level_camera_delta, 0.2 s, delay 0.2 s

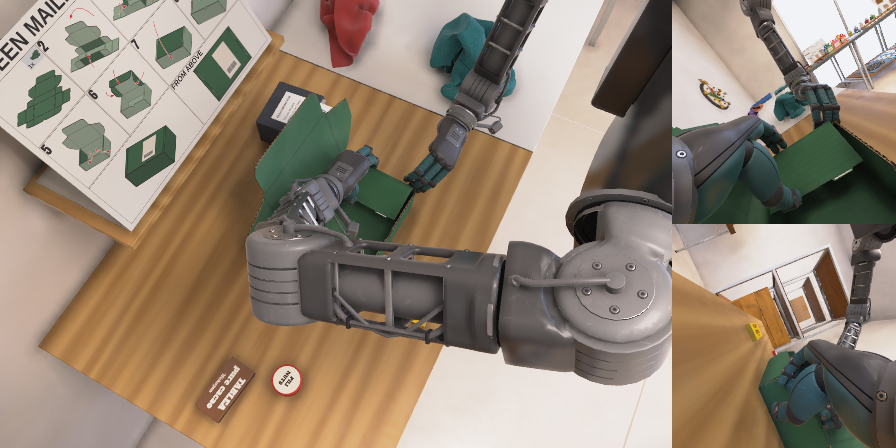R 127 1094 607, -64 71 -30, -14 -49 -86, 26, tips 15 27 124, 21 67 125, 4 68 125, -13 68 122. L 8 1058 586, 16 95 27, -47 31 -83, 65, tips 15 -12 125, 24 -92 125, 6 -92 126, -10 -40 66. Base. Camera 1138, -4 91 42, 100 4 0

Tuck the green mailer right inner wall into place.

R500500500500500500499t500500500i500500500m500499500r501499500 L521500509492500505488t500495500i500507500m500508500r500500498 B500500500
